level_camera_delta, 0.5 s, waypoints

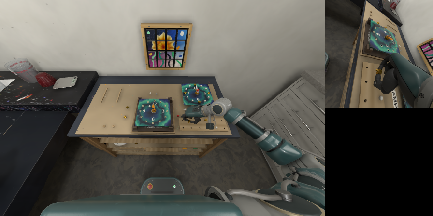R 161 585 322, 0 100 1, -90 0 43, 5, tips 18 33 106, 18 60 108, 6 45 63, -10 43 56, -22 42 51. Base. Head 0 54. Camera 1454, 0 81 59, 100 0 0

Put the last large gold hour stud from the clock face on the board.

R500495504511502495495t500506497i501492496m500500500r500500500l501499501 B501501500
